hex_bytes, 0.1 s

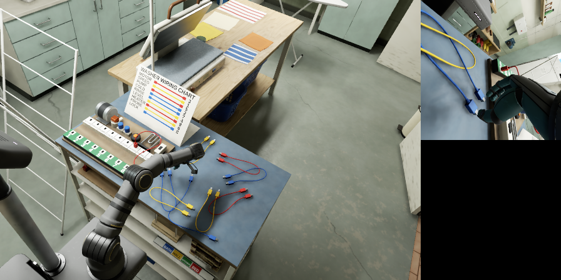R -55 1194 890, -7 94 33, -98 0 -19, 30, tips 13 18 104, 17 60 105, 3 61 105. Base. Camera 2156, 9 73 68, 99 -12 0

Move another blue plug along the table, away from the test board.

8207EF86D800800800A10800800800800800800800800800800800800
